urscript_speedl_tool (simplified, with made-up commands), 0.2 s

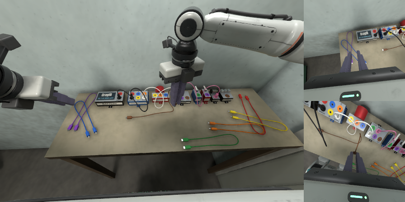R 95 339 285, 3 100 -8, 94 0 34, 12. L -304 302 252, -2 88 47, 100 1 4, 21. Base. Head -2 50. Camera 1338, 0 76 65, 100 0 0

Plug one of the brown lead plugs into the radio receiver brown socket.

right: speedl(in_tool([-0.030, 0.096, 0.020, -0.03, 0.44, -0.97]), a=5)
right: rq_move(255)
left: speedl(in_tool([0.000, 0.000, 0.000, 0.00, 0.00, 0.00]), a=5)
left: rq_move(214)
set_base([0.000, 0.000, 0.00])
set_head([0.00, 0.00])
